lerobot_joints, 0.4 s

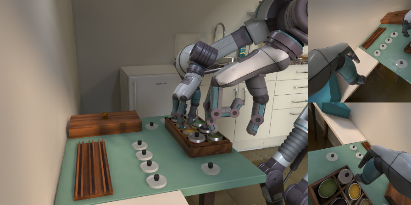R joints 82 28 -69 118 36 -81 49, 632 86 889, 1 0 -100, 86 50 1, 12, tips 21 35 153, 23 82 155, 9 54 91. L joints 59 76 -27 115 75 -64 12, 661 420 1004, 0 0 -100, -94 34 -1, 36, tips 21 -19 153, 21 -97 155, 9 -55 92. Torso joints 442. Base. Camera 940 857 1196, -23 -93 -28, -97 25 -1
{"right_j1.pos": 82.3, "right_j2.pos": 28.4, "right_j3.pos": -69.2, "right_j4.pos": 118.0, "right_j5.pos": 35.8, "right_j6.pos": -80.7, "right_j7.pos": 48.5, "right_grip.pos": 11, "right_thumb_x.pos": 21.0, "right_thumb_y.pos": 35.1, "right_thumb_z.pos": 153.0, "right_index_x.pos": 22.9, "right_index_y.pos": 81.6, "right_index_z.pos": 154.8, "right_middle_x.pos": 8.6, "right_middle_y.pos": 54.3, "right_middle_z.pos": 91.5, "left_j1.pos": 59.4, "left_j2.pos": 76.3, "left_j3.pos": -27.2, "left_j4.pos": 114.8, "left_j5.pos": 74.6, "left_j6.pos": -63.6, "left_j7.pos": 11.9, "left_grip.pos": 31, "left_thumb_x.pos": 20.8, "left_thumb_y.pos": -18.9, "left_thumb_z.pos": 153.4, "left_index_x.pos": 21.3, "left_index_y.pos": -96.6, "left_index_z.pos": 154.9, "left_middle_x.pos": 8.9, "left_middle_y.pos": -54.7, "left_middle_z.pos": 92.4, "t1.pos": 441.9, "forward.pos": 0.0, "left.pos": 0.0, "turn_left.pos": 0.0}

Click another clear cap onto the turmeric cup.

{"right_j1.pos": 84.8, "right_j2.pos": 30.3, "right_j3.pos": -66.8, "right_j4.pos": 108.3, "right_j5.pos": 41.6, "right_j6.pos": -73.7, "right_j7.pos": 40.0, "right_grip.pos": 11, "right_thumb_x.pos": 21.2, "right_thumb_y.pos": 35.2, "right_thumb_z.pos": 153.0, "right_index_x.pos": 22.9, "right_index_y.pos": 81.5, "right_index_z.pos": 154.9, "right_middle_x.pos": 8.5, "right_middle_y.pos": 54.5, "right_middle_z.pos": 91.9, "left_j1.pos": 59.3, "left_j2.pos": 76.3, "left_j3.pos": -27.2, "left_j4.pos": 114.7, "left_j5.pos": 74.6, "left_j6.pos": -63.6, "left_j7.pos": 11.9, "left_grip.pos": 30, "left_thumb_x.pos": 21.2, "left_thumb_y.pos": -18.6, "left_thumb_z.pos": 153.5, "left_index_x.pos": 21.2, "left_index_y.pos": -96.6, "left_index_z.pos": 154.4, "left_middle_x.pos": 8.9, "left_middle_y.pos": -54.7, "left_middle_z.pos": 92.5, "t1.pos": 442.2, "forward.pos": 0.0, "left.pos": 0.0, "turn_left.pos": 0.0}
